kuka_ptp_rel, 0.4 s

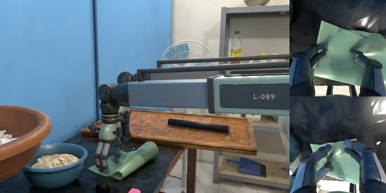R joints -2 86 227 15 -80 113, 720 -79 47, 11 26 -96, -37 -89 -28, 31, tips 0 -24 145, 12 23 146, -12 24 147. L joints -13 85 233 -1 -84 99, 684 23 17, 1 1 -100, -8 -100 -1, 62, tips 0 40 146, 12 -39 146, -12 -39 146. Torso joints 563. Camera 256 808 415, 35 -92 -18, -93 -36 0

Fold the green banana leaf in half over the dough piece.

R: PTP_REL {A1 -1.07, A2 0.09, A3 -6.9, A4 -6.79, A5 -1.19, A6 16.18}
R: GRIP(35.1)
R: SET_thumb({thumb_x 0.0, thumb_y -1.7, thumb_z 0.0})
R: SET_index({index_x 0.0, index_y 1.3, index_z 0.3})
R: SET_middle({middle_x 0.0, middle_y 1.5, middle_z -0.8})
L: GRIP(58.7)
L: SET_middle({middle_x 0.0, middle_y 1.3, middle_z -0.1})
